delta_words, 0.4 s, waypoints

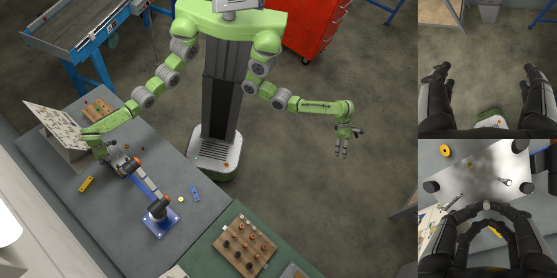R -506 1367 669, -2 100 -1, 45 0 -89, 8, tips 19 -13 146, 18 11 146, -18 7 146, -18 -4 146. L 764 1243 712, 42 87 -27, -61 5 -79, 126, tips 18 74 147, 18 -74 147, -18 -74 147, -18 74 147. Base. Camera 1505, 3 86 51, 100 -4 0

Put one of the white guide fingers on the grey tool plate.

R right 0 open 5t500497500i500503500m500503500r500497500 L right 0i500500500m500500500 B500500500
